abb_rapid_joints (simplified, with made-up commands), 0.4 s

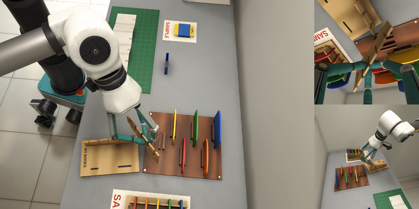R joints 24 49 -42 113 29 -87 -6, 574 -342 123, 37 -17 -91, 62 78 10, 0, tips 0 -6 197, 5 4 198, -2 4 198. Torso joints 520. Base. Camera 649 -512 698, -13 42 -90, 94 33 2
MoveAbsJ [24.2,48.6,-42.2,113.0,29.1,-86.8,-5.9], v10, fine, tool0;
g_MoveTo 0.0;
Set_thumb [0.0,-6.2,196.9];
Set_index [4.6,3.6,197.8];
Set_middle [-1.7,4.2,198.0];
Set_torso [520.5];
Set_base [0.0,0.0,0.0];

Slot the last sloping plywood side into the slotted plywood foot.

MoveAbsJ [19.9,60.0,-41.0,117.7,37.8,-75.0,-24.2], v150, fine, tool0;
g_MoveTo 73.8;
Set_thumb [0.0,32.4,176.3];
Set_index [-41.4,-23.6,164.3];
Set_middle [43.2,-25.6,163.4];
Set_base [-0.1,0.2,0.0];
